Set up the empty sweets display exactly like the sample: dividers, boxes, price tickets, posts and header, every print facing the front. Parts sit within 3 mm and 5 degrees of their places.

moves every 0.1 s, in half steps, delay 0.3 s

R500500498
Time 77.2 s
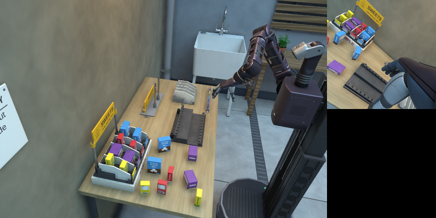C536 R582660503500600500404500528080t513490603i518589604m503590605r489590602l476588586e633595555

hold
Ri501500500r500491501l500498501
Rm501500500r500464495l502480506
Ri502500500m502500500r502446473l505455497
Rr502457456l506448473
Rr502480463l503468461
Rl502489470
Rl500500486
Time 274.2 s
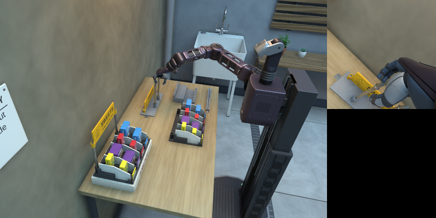C536 R499684585493600505402492519033t513516605i520562606m505562605r492533555l482533550e586641606

Rt500498500i500501500m500501500r500500501l500500501
Rt500499500i500501500m500500501
Rt500498501
hold
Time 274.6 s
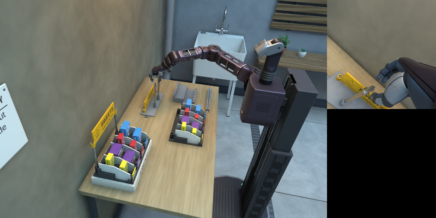C536 R496685589494600507403493521027t513520604i520559605m505560604r492534554l482533550e585642605

hold
R502496496l500500499
hold
hold
hold
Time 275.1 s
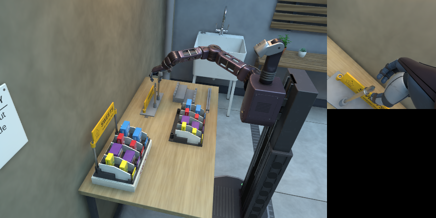C536 R496685589494600507403492522030t512518605i520561605m505560605r492534555l482533551e585642605

R502516498t500506500i500496500m500495500
R502534498
R500550498t500506500i500495500m500494500
R500554498t500505500i500495500m500494500
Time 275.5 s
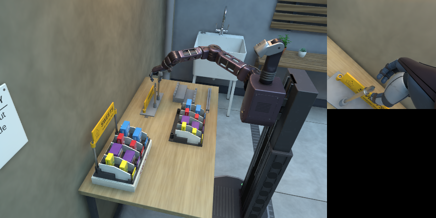C536 R496685589494600507403492521028t513519605i520560605m505559606r492534555l482533550e585643605

R500546498t500504500i500496500m501494500
R502534498t500505500i500495500m501494500e498508500
R502518498t500501500i500495500m500494500e500502500
Ri500501500m500494500
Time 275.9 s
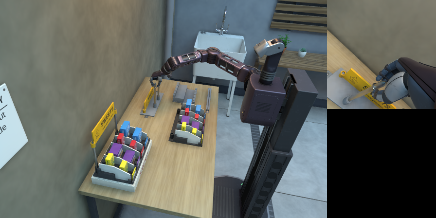C536 R496696589494600507403493521014t513526605i520554605m505552606r492534555l482533550e584648606

Rt500498500m500494500
Rt500505499i500498500m500498499
Rt501510498i500494499m499498498r500500498l501501498
Rt500506500i500495500m500498500r499500500l501500500
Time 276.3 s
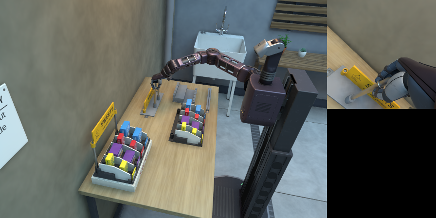C536 R496698589494600507403492521009t513527605i520552605m506545606r492534555l482533550e584648606

Rt500501500i500499499m500499500
Rt501504498i499496498m500498499r499500500
Rt502508497i499494498m500497498r500500497l500500498
hold
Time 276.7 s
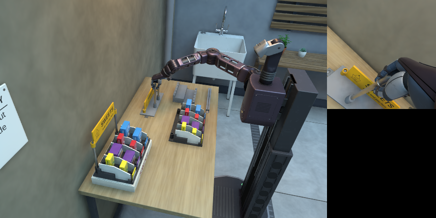C536 R496698589494600507403492522004t512530605i520551606m505542605r491534555l482533550e584648606

Rm500497499
Rr500500498l501501498
Ri498494498r500500498
Rt501505499i499495499m500499500r500500498l501500498
Rr500500498l500500498
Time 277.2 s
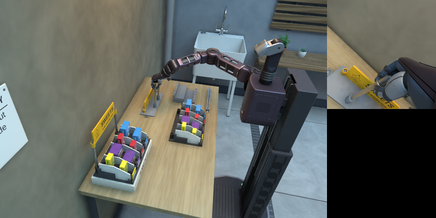C536 R496698589494600507403492522001t513531604i521550605m505541604r491534552l482533547e584648606

Rr500501498
Rl501500502
Rl501500502
hold
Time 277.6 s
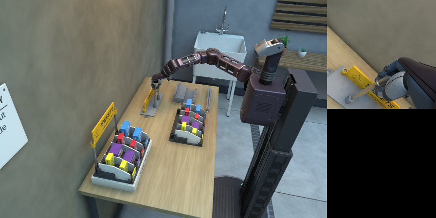C536 R496698589494600507403492522002t512531604i521550606m506540605r492534550l482533545e584648606

hold
hold
Rt502506498
hold
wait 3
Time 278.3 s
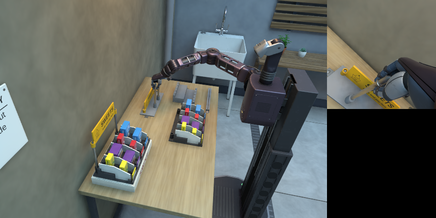C536 R496698589494600507403492522002t513531604i521550606m506540605r492535549l483533546e584648606

R502476498
R502454498
R500438498
R502430496
R503406492
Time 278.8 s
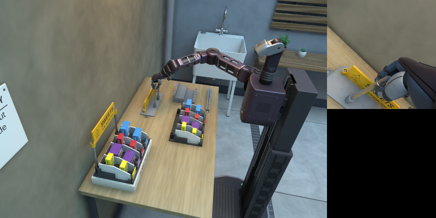C536 R496696589494600507403492522002t513531604i521550606m506540605r492535549l483533546e585646606

R507394479e502448486
R518422434l500499501e498452482
R532468389e490468479
R539504364e481482474
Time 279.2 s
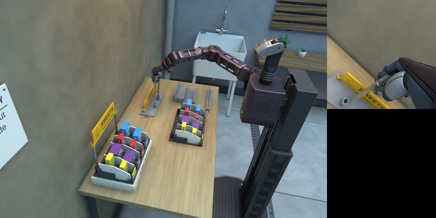C536 R496680589494600507403492522002t513531604i521550606m506540605r492535549l483533546e585639604

R539518360e475474461
R541522360e470458444
R541522358e470444428
R541520360e468444414
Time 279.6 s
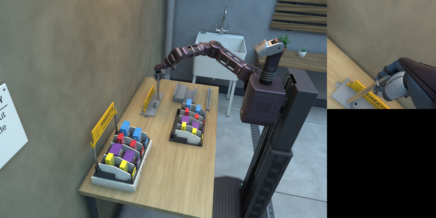C536 R502674567493600507403492521002t513531604i521550606m506540604r492535549l482532547e582633598

R541522360e469448404
R538522370e472462402
R534522383e473482410
R526528415e478498433
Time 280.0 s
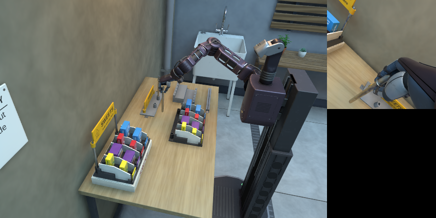C536 R510679539493600507403492521002t513531604i521550606m506540604r492535549l482532547e575622581

R516530448498500500500
R507522479
hold
hold
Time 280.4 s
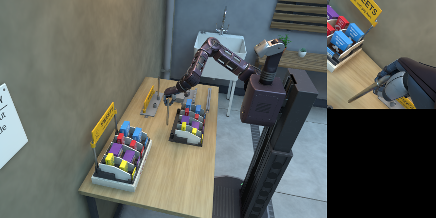C536 R515684518494600507403492522002t513531604i521550606m506540604r492535549l482532547e570620567

R502498498
hold
hold
R502498498
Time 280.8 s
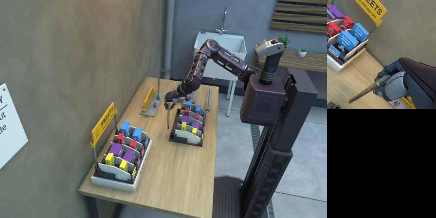C536 R516686517494600507403492522002t513531604i521550606m506540604r492535549l482532547e570621566

hold
hold
hold
R515504494496500502500
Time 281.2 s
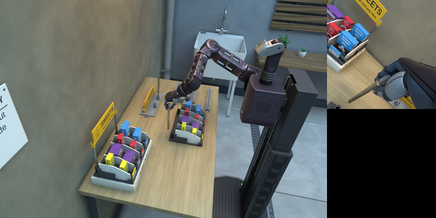C536 R516686516494600507403492522002t513531604i521550606m506540604r492535549l482532547e570621566

R528508487492500501500
R536512484492500501500
R532510486492500501500
R521506490
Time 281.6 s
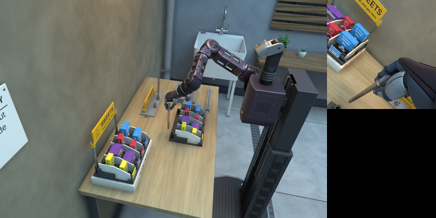C536 R517687516493600505403492522002t513531604i521550606m506540604r492535549l482532547e570621567

hold
hold
hold
hold
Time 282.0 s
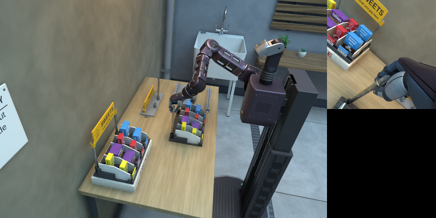C536 R522689514493600500403493522002t513531604i521550606m506540604r492535549l482532547e570621568

R500516498
R498530498
R500526496
R500510496500500502500
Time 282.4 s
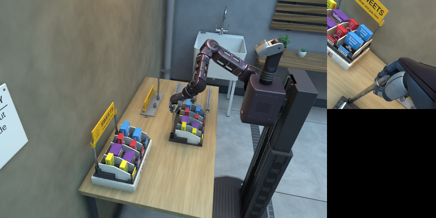C536 R522689514493600500403493522002t513531604i521550606m506540604r492535549l482532547e570622568

hold
hold
R502498498
hold
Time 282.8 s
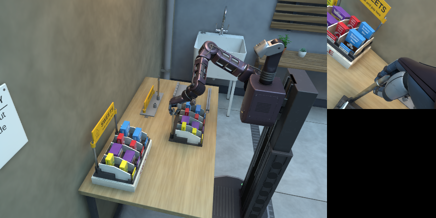C536 R522693513492600500403492522002t513531604i521550606m506540604r492535549l482532547e568624568

hold
R502498500
hold
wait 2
R500512498
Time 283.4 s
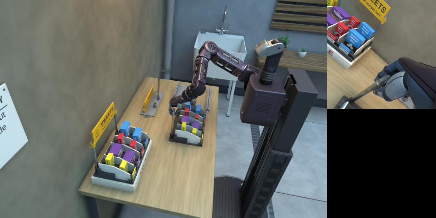C536 R522693514492600500403492522002t513531604i521550606m506540604r492535549l482532547e568624568

R500524498
R502528498e493512493
R502524498e495508493
hold
R502504498
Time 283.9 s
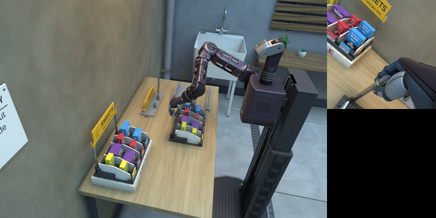C536 R522696514492600500403492522002t513531604i521550606m506540604r492535549l482532547e567626567

hold
Ri499496499
hold
Rt501503499i500498499
